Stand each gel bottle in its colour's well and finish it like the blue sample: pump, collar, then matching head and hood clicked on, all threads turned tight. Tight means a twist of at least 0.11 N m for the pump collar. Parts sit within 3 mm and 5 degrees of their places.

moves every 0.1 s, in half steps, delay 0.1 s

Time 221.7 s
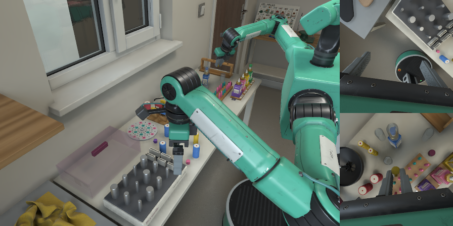C535 R576650596480590538589501546016e671604624 L505622371500600500503500600110e571607320

R595496540500466500500
R596496535500464500500
R598498533500464500500
R598500533500464500500
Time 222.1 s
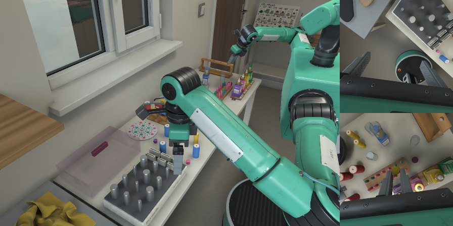C535 R597649605470590531574501567016e703622616 L505622371500600500503500600110e571607320

R596504533500464500500e611592427
R594508532500466500500e599590422
R582522528500470500500e581574422
R565536522502478500500e562556430
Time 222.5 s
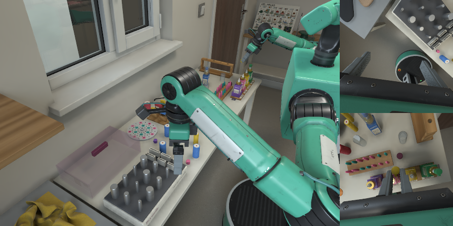C535 R618651612463590523554501584016e725641599 L505622371500600500503500600110e571607320

R536542512502488500500
R513542503
R502526500
hold
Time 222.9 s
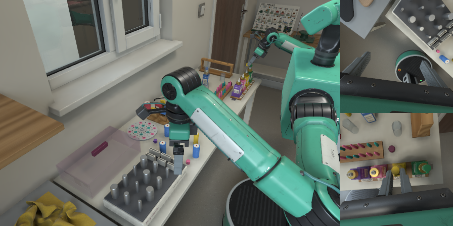C535 R624659614462590520548500588016e731645592 L505622371500600500503500600110e571607320

hold
hold
R502510500
R502520498
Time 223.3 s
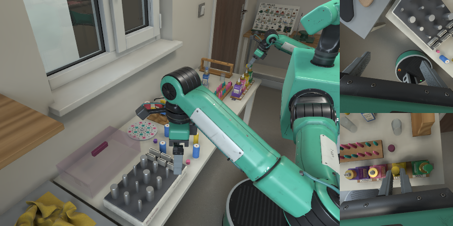C535 R624660614462590521548500588016e731645592 L505622371500600500503500600110e571607320

R502522498e505508493
R500518500
R500514500
R502510500
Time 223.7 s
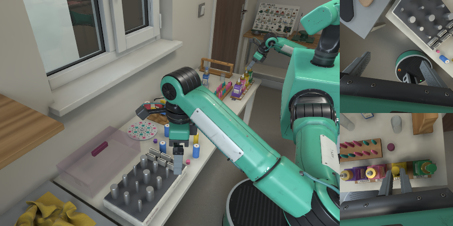C535 R624664614462590521548500588016e732646590 L505622371500600500503500600110e571607320

R502512500
R502516500
hold
R502516500
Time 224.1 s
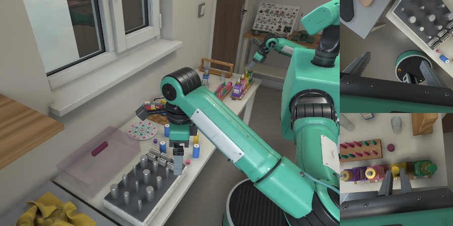C535 R624665614461590522548499588016e733646590 L505622371500600500503500600110e571607320

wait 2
R502502502
R504488501
R504476501e492500510
R504472499
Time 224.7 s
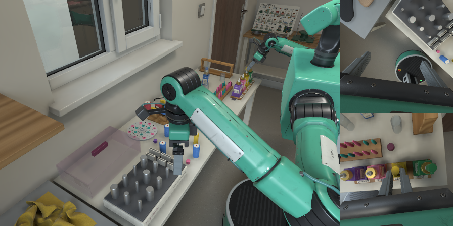C535 R625663614462590520548500588016e732646591 L505622371500600500503500600110e571607320

R502482500
hold
R502498500
hold
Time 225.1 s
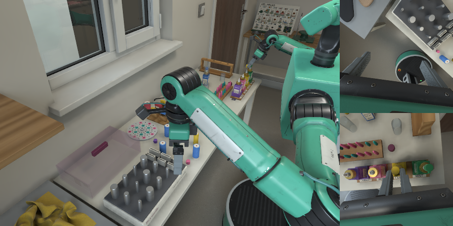C535 R625660614462590520548500588016e731645592 L505622371500600500503500600110e571607320

R502500500500500502500
R502510500501500506500
R502518500504500507500
R500518500503498505500
R500516500
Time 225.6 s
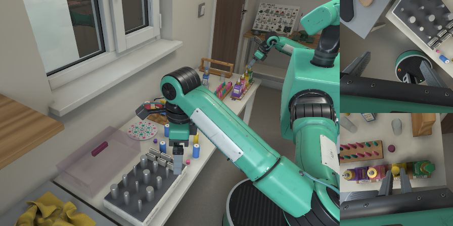C535 R625663614459589522548500588016e733647588 L505622371500600500503500600110e571607320

R502514498500500502500
R502512498e502512491
R502512500e499508496
R502516500
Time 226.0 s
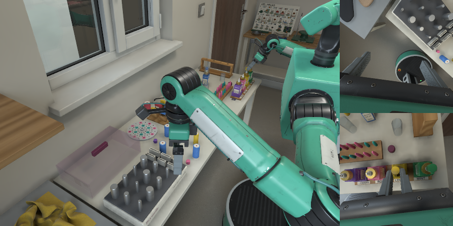C535 R625665614457588523547500588016e734649587 L505622371500600500503500600110e571607320

hold
hold
R502502502
R504488501
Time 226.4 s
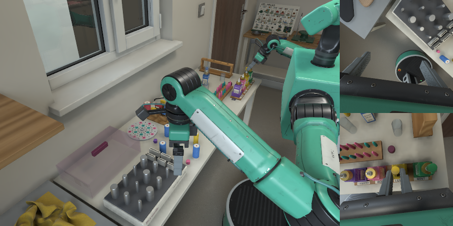C535 R625665614457587523547500588016e734649587 L505622371500600500503500600110e571607320

R502476502
R504472499e490498510
R504482499
R502492500
